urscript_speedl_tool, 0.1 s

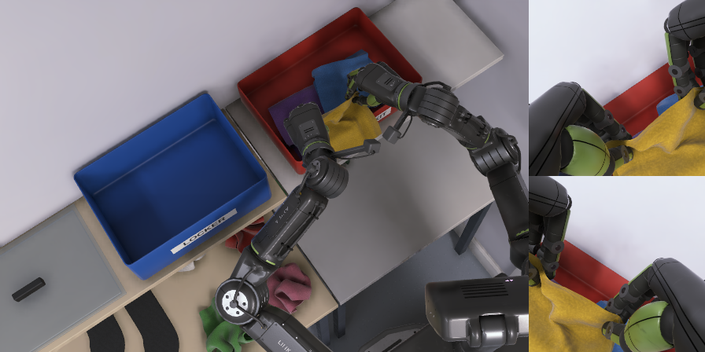R 53 1425 747, -41 89 21, -60 -44 66, 0, tips 15 37 125, 23 51 126, 4 54 125, -13 47 122, -27 49 109. L -34 1426 694, -1 89 46, 35 43 -83, 0, tips 16 -36 125, 22 -51 126, 3 -50 126, -13 -47 122, -27 -49 109. Base. Camera 1932, -9 92 37, 100 10 0

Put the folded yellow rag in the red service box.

speedl(in_tool([-0.017, 0.045, 0.058, 0.14, 0.04, 0.02]), a=5) # right
rq_move(255) # right
set_thumb([0.000, 0.000, 0.000]) # right
set_index([0.000, 0.000, 0.000]) # right
set_middle([0.000, 0.000, 0.000]) # right
set_ring([0.000, 0.000, 0.000]) # right
set_little([0.000, 0.000, 0.000]) # right
speedl(in_tool([-0.021, -0.045, 0.055, -0.12, 0.02, -0.02]), a=5) # left
rq_move(255) # left
set_thumb([0.000, 0.000, 0.000]) # left
set_index([0.000, 0.000, 0.000]) # left
set_middle([0.000, 0.000, 0.000]) # left
set_ring([0.000, 0.000, 0.000]) # left
set_little([0.000, 0.000, 0.000]) # left
set_base([0.000, 0.000, 0.00])
